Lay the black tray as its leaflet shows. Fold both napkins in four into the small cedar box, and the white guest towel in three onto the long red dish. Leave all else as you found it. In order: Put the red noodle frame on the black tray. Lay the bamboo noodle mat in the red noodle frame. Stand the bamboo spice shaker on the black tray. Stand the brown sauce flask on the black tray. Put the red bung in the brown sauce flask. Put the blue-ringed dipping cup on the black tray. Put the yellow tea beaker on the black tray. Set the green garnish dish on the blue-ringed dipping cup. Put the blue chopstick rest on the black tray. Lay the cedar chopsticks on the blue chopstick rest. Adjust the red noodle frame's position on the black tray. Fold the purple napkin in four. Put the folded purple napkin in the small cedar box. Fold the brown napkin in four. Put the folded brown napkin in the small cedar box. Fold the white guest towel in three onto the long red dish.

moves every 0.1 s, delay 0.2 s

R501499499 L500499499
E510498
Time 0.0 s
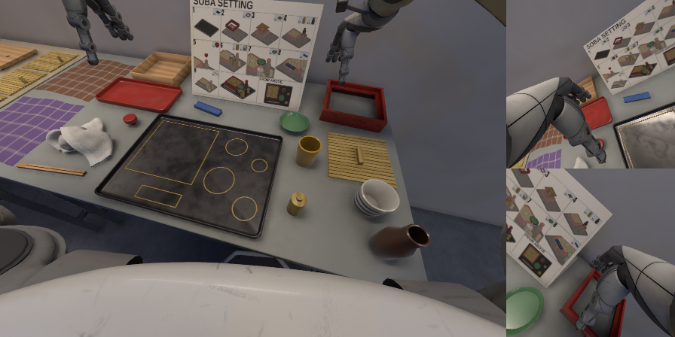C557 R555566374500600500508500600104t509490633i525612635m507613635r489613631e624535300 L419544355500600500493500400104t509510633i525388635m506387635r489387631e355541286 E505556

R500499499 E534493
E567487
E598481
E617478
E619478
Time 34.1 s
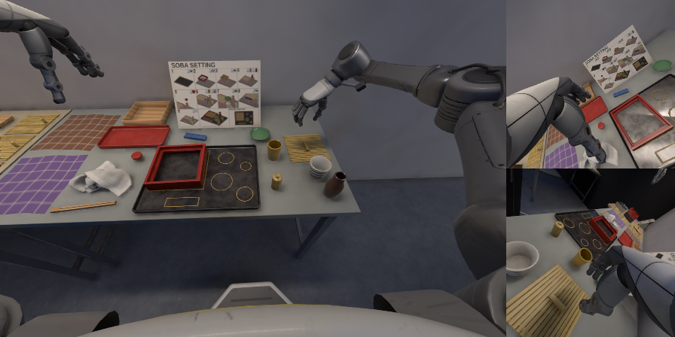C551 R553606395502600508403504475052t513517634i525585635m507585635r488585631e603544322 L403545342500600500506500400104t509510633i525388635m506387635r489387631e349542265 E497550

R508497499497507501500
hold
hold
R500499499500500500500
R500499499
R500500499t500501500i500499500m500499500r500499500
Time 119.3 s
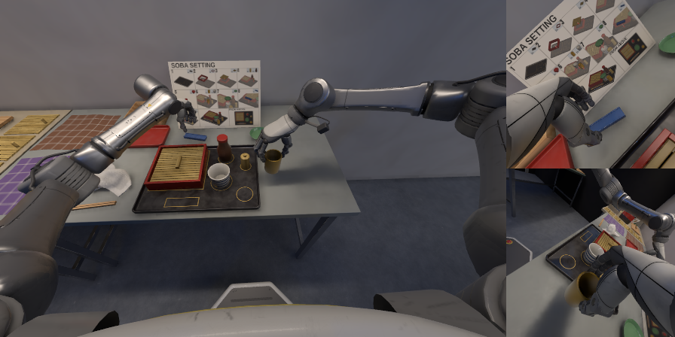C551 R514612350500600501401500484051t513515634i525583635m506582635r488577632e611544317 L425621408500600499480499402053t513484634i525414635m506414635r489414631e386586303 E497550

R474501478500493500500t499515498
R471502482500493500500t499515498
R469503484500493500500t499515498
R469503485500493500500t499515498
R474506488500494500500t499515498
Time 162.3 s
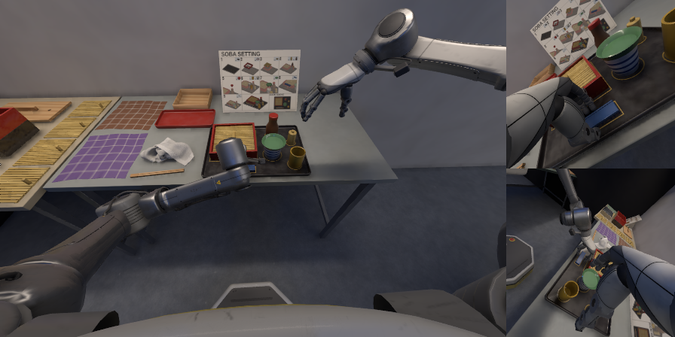C551 R554582368500600500400500495104t509490633i525613635m506613635r489613632e626532302 L485638361500600506503506400037t514477633i525425635m507423635r489424632e409615297 E497550

L499499498m500499501
L499499497m500501501
Lm500503500
Lt499505501m500504500
hold
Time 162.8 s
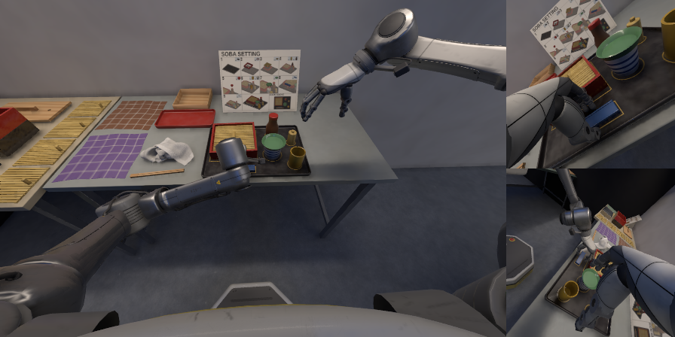C551 R554582367500600500400500495104t509490633i525613635m506613635r489613632e626532301 L485637360500600505503505400040t514476634i525423635m507419636r489422631e409615296 E497550

Lt499506500
hold
Lt499507500
hold
L500498498t500501501i500502500m500502500r500501500
L500492497t500499500i500501500m500501500r500502500
L499484497t500493499i500504499m500502499
L499476497t501488498i499506499m500504499
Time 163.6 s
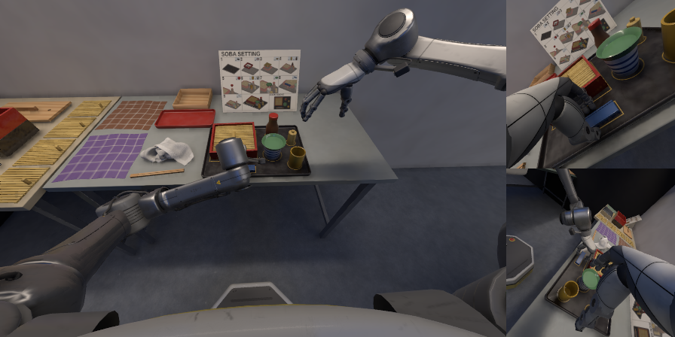C551 R554582367500600500400500495104t509490633i525613635m506613635r489613632e626532301 L485637360500600505503505400037t514476634i525424635m507423635r489422631e409615297 E497550

L496471497t501488498i499507499m500504499
L486472497499499500500t499504501i500497501m500499501
L474476497499498500500
L465484497499498500500e475491496
L461491498499498500500
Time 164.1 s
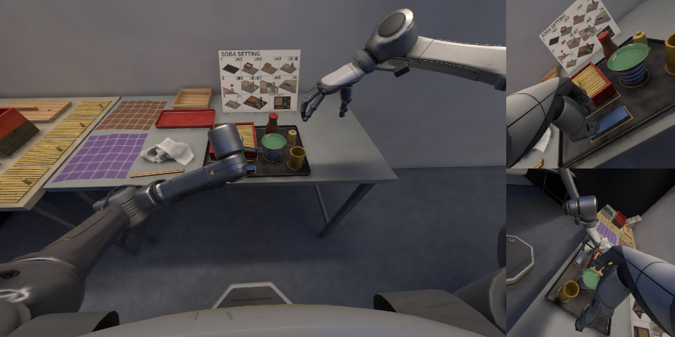C551 R554582367500600500400500495104t509490633i525613635m506613635r489613632e626532301 L481624359500600505504505400027t515469634i524427635m507425635r489424631e408612300 E497550

L460494498499498500500
L460495498
L461494498499498501500
L460495498
L460495498499498500500e471491484
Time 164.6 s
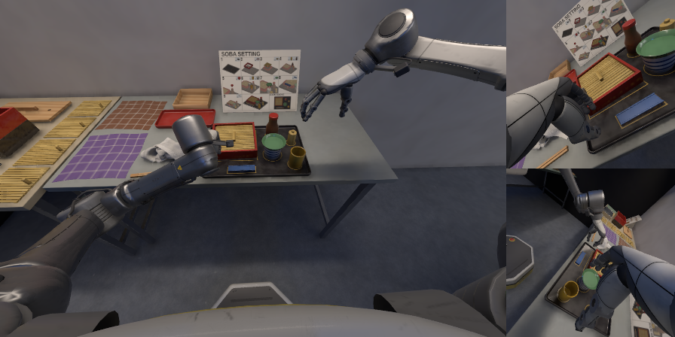C551 R554582368500600500400500495104t509490633i525613635m506613635r489613632e626532301 L461620358500600503507503400034t515474634i524424636m507424636r489424631e393609294 E497550

L460495497499498500500e471490483
L460494497499498500500e474491482
L460495498499498500500e475491481
L461495498500497500500
L461495498500497500500
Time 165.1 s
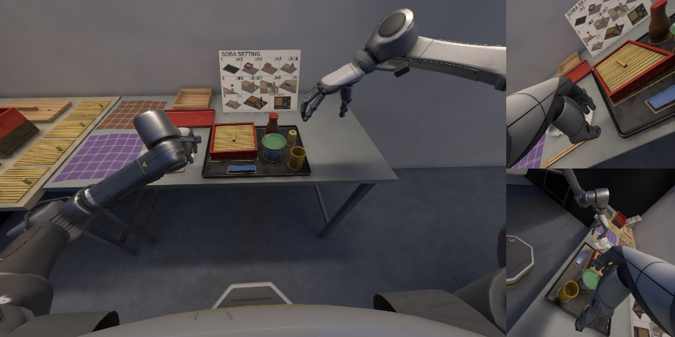C551 R554582368500600500400500495104t509490633i525613635m506613635r489613632e626532302 L439617357500600502511502401034t515474634i524424636m507424636r489424631e378605284 E497550

L460498498499498500500
L461502498
L462507498
L462511498
L463514498
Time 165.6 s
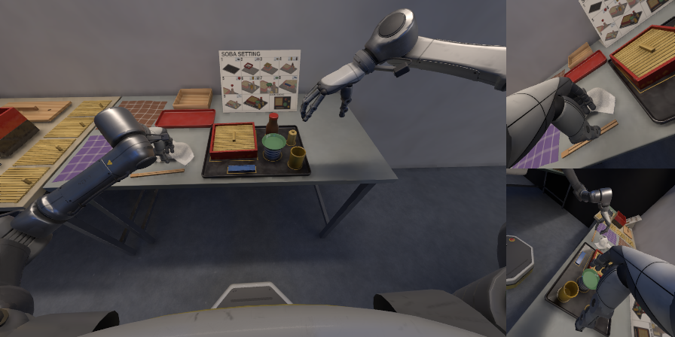C551 R554582368500600500400500495104t509490633i525613635m506613635r489613632e626532302 L418617357500600500514500401034t515474634i524424636m507424636r489424631e366600272 E497550

L466517498
L474521498
L483523498
L492521499
L498516499
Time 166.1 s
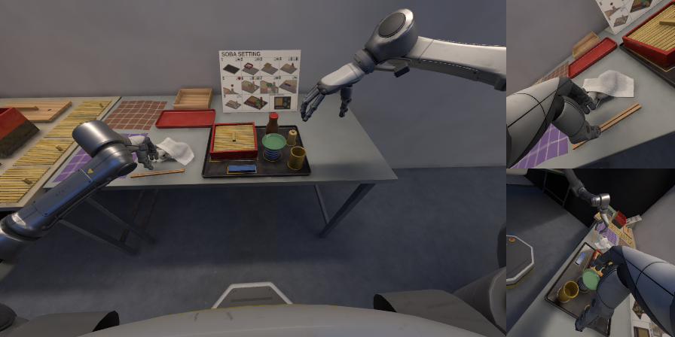C551 R554582368500600500400500495104t509490633i525613635m506613635r489613632e626532302 L401627356500600500514500401034t515474634i524424636m507424636r489424631e359599258 E497550

L501507499
hold
hold
hold
hold
hold
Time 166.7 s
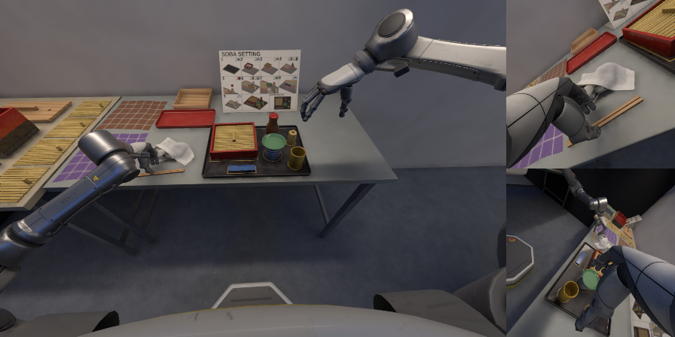C551 R554582368500600500400500495104t509490633i525613635m506613635r489613632e626532302 L400632356500600500514501401034t515474634i524424636m507424636r489424631e360602255 E497550

L501499499
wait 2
L500500499
L500506499
L501512499e502504500
L501514500
L501512499
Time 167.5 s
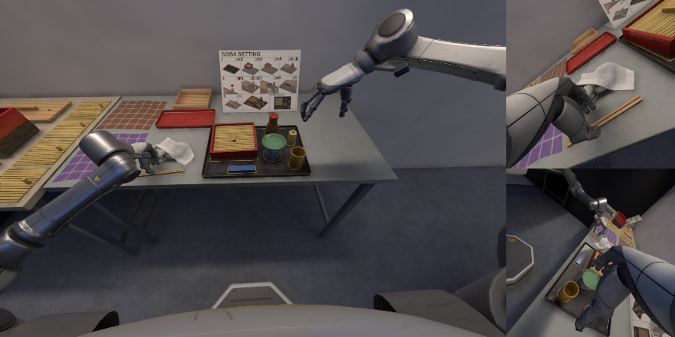C551 R554582368500600500400500495104t509490633i525613635m506613635r489613632e626532302 L400634356500600500514500401034t515474634i524424636m507424636r489424631e360602255 E497550

L500507499
L500502499
hold
hold
hold
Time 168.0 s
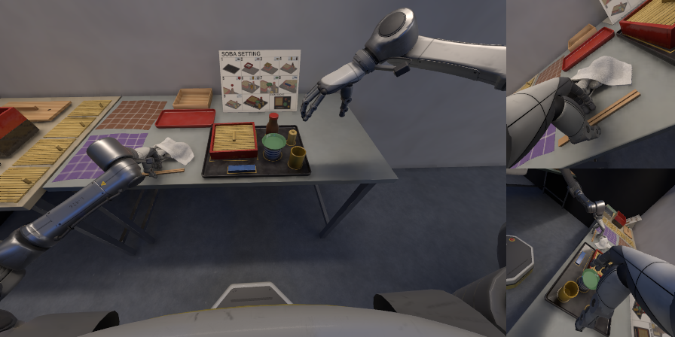C551 R554582368500600500400500495104t509490633i525613635m506613635r489613632e626532302 L400639356500600500514500401034t515474634i524424636m507424636r489424631e361604254 E497550

L500500499
L500501499
L500502499
L501502499
L501502499
L500503499
L500499499
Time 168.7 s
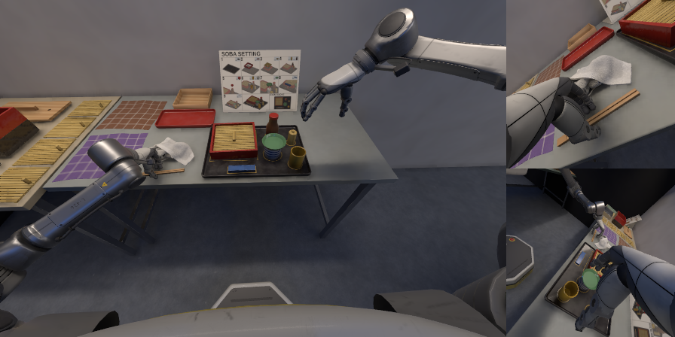C551 R554582368500600500400500495104t509490633i525613635m506613635r489613632e626532302 L400639356500600501514501401034t515474634i524424636m507424636r489424631e361605254 E497550

hold
hold
hold
hold
hold
